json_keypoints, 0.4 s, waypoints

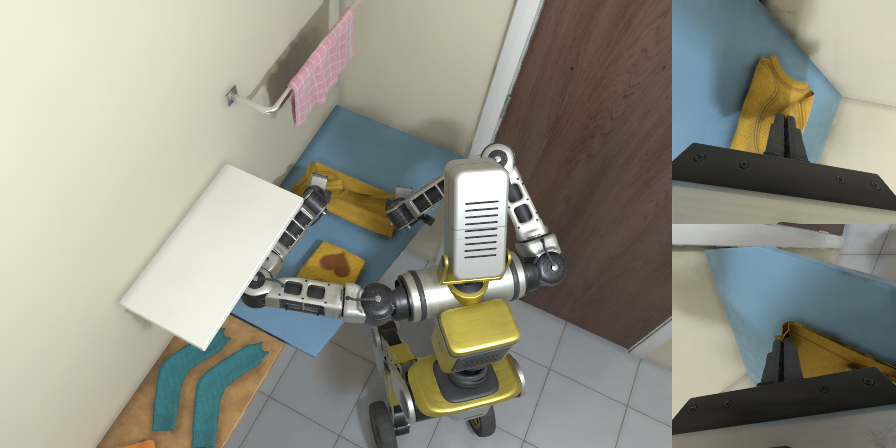R 421 29 28, 64 -28 -71, -65 29 -70, 3. L 521 270 38, 70 -19 -69, 59 -40 71, 3. Base. Camera -485 447 1554, 49 -11 -86, -23 -97 0
{"right": {"points": [343.5, 63.5, 113.3, 428.3, 26.1, 36.2, 413.4, 32.7, 20.0]}, "left": {"points": [436.6, 292.7, 120.2, 527.9, 265.8, 46.1, 514.2, 275.0, 29.6]}, "base": [0.0, 0.0, 0.000]}

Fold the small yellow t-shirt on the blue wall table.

{"right": {"points": [353.1, 59.3, 123.9, 448.7, 16.8, 58.9, 413.3, 32.5, 19.9]}, "left": {"points": [445.8, 285.5, 131.4, 546.5, 253.4, 68.4, 514.6, 274.7, 30.0]}}
